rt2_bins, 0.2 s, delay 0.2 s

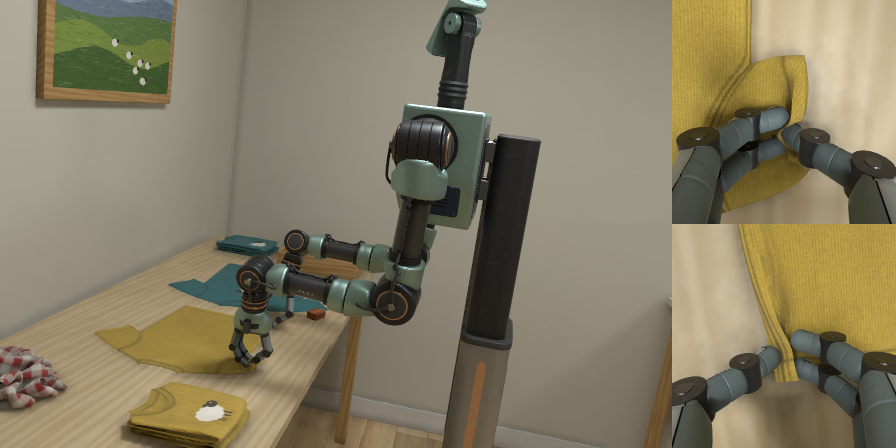R 463 -107 18, 15 32 -94, 99 -5 14, 7, tips 0 -11 141, 12 13 144, -12 13 144. L 410 150 16, 4 -21 -98, -100 -1 -4, 0, tips 0 7 142, 12 -5 144, -12 -6 143. Base. Camera -91 1463 646, 24 -95 -19, -96 -27 12

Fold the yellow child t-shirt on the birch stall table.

0 130 129 126 128 128 128 246 128 122 131 128 132 131 128 132 130 128 128 128 128 128 128 255 128 128 128 128 128 128 128 128 128 128 128 128
